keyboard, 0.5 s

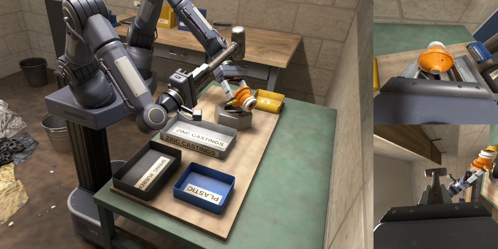R 67 331 784, 63 -29 72, 19 96 23, 25. L 213 482 941, 38 55 -74, -78 -23 -57, 84. Base. Camera 1501, 2 55 84, 100 -4 0

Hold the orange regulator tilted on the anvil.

R> x25 L> a1 f23 k1 x9
